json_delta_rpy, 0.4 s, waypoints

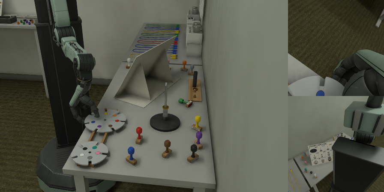R 521 64 31, 21 44 -87, -39 -79 -48, 50, tips 19 22 149, 31 90 150, 8 91 150, -13 48 80. Base. Camera 1638 -38 728, -84 27 -47, 31 95 0

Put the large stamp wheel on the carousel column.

{"arm": {"position": {"x": -3.1, "y": -5.8, "z": 9.2}, "rotation": {"roll": 17.1, "pitch": -8.1, "yaw": -1.2}, "thumb": {"thumb_x": 0.1, "thumb_y": -0.2, "thumb_z": 0.0}, "index": {"index_x": 0.0, "index_y": -0.2, "index_z": 0.1}, "middle": {"middle_x": 0.0, "middle_y": 0.0, "middle_z": -0.3}, "ring": {"ring_x": 0.2, "ring_y": 0.0, "ring_z": -0.2}}, "base": {"forward": -0.1, "left": 0.0, "turn_left": 0.0}}
